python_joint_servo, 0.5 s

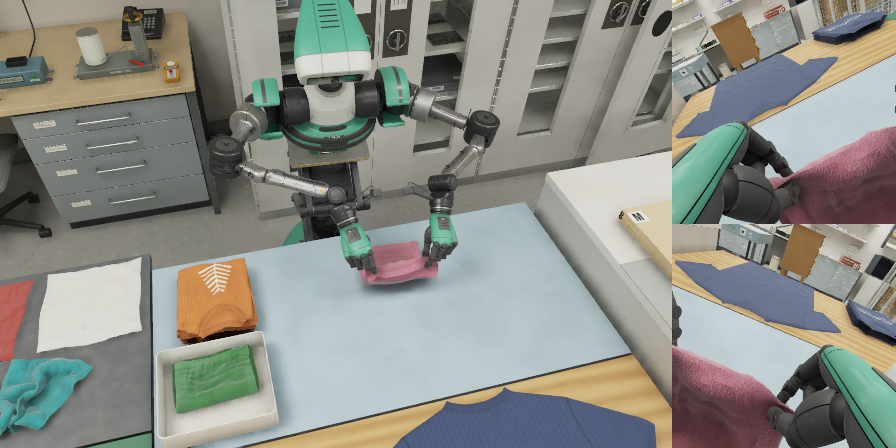R joints 110 29 -102 97 48 -52 91, 635 23 915, 20 30 -93, 98 1 21, 0, tips 19 39 123, 16 58 124, 6 45 63, -10 43 56, -22 42 51. L joints 86 58 -73 105 53 -51 60, 638 177 915, 21 -29 -93, -98 -2 -21, 0, tips 18 -39 123, 18 -57 125, 6 -45 62, -10 -43 56, -22 -42 51. Torso joints 175. Base. Camera 1577 -233 2077, -69 11 -71, 17 99 -1
right.servo_j([1.928, 0.507, -1.783, 1.692, 0.836, -0.910, 1.591])
right.gripper.move(0.000)
right.move_thumb(0.019, 0.039, 0.123)
right.move_index(0.016, 0.058, 0.124)
right.move_middle(0.006, 0.045, 0.063)
right.move_ring(-0.010, 0.043, 0.056)
right.move_little(-0.022, 0.042, 0.051)
left.servo_j([1.510, 1.020, -1.279, 1.832, 0.932, -0.891, 1.044])
left.gripper.move(0.000)
left.move_thumb(0.018, -0.039, 0.123)
left.move_index(0.018, -0.057, 0.125)
left.move_middle(0.006, -0.045, 0.062)
left.move_ring(-0.010, -0.043, 0.056)
left.move_little(-0.022, -0.042, 0.051)
torso.move(0.175)
base.move(0.000, 0.000, 0.000)

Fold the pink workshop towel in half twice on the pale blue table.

right.servo_j([1.918, 0.582, -1.776, 1.913, 0.628, -1.019, 1.749])
right.move_thumb(0.017, 0.052, 0.117)
right.move_index(0.018, 0.045, 0.118)
right.move_little(-0.021, 0.041, 0.051)
left.servo_j([1.443, 1.159, -1.253, 2.052, 0.761, -0.855, 1.194])
left.move_thumb(0.017, -0.055, 0.117)
left.move_index(0.019, -0.040, 0.117)
left.move_ring(-0.011, -0.042, 0.056)
